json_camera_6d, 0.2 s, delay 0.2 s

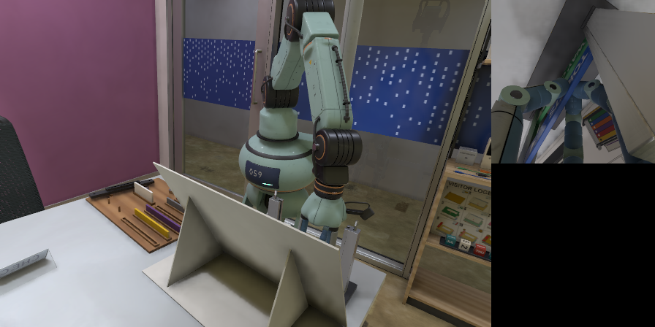R 161 202 672, -8 93 35, -62 23 -75, 1, tips 0 -13 146, 5 3 146, -5 3 145. Base. Camera 491, 7 -94 -34
{"arm": {"position": [0.161, 0.202, 0.672], "rotation": [0.782, 0.274, -0.560, -0.619, 0.232, -0.750], "gripper": 0.001, "thumb": [0.000, -0.013, 0.146], "index": [0.005, 0.003, 0.146], "middle": [-0.005, 0.003, 0.145]}, "base": [0.000, 0.000, 0.000]}

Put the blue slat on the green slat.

{"arm": {"position": [0.159, 0.221, 0.680], "rotation": [0.782, 0.270, -0.562, -0.619, 0.230, -0.751], "gripper": 0.013, "thumb": [0.000, 0.006, 0.136], "index": [-0.016, -0.009, 0.129], "middle": [0.015, -0.009, 0.129]}, "base": [0.000, 0.000, 0.000]}
